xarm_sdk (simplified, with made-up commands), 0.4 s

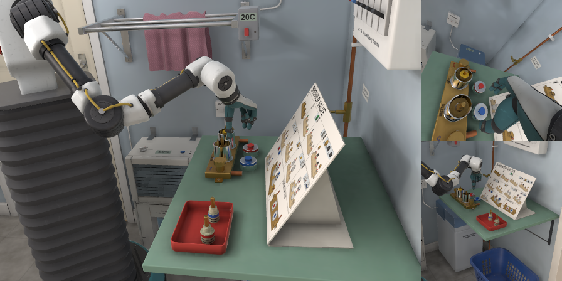R 505 -403 132, 0 0 -100, 91 42 0, 73, tips 15 3 124, 24 91 125, 6 91 126, -10 40 64, -22 39 59. Base. Camera 10 -1321 592, 36 83 -43, 90 -42 -7
arm.set_servo_cartesian([504.7, -402.5, 132.4, -179.9, -0.3, 114.9])
arm.set_gripper_position(644)
arm.move_thumb(15.2, 2.9, 124.2)
arm.move_index(24.0, 90.8, 125.4)
arm.move_middle(6.3, 90.5, 125.6)
arm.move_ring(-9.8, 39.8, 64.0)
arm.move_little(-21.6, 38.9, 58.8)
base.move(0.0, 0.0, 0.0)

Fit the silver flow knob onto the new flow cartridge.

arm.set_servo_cartesian([525.4, -422.3, 84.1, -180.0, 0.0, 114.9])
arm.move_thumb(15.3, 3.0, 124.2)
arm.move_index(23.9, 91.5, 125.4)
arm.move_middle(6.2, 91.2, 125.5)
arm.move_ring(-9.8, 39.8, 66.0)
arm.move_little(-21.4, 38.8, 59.0)
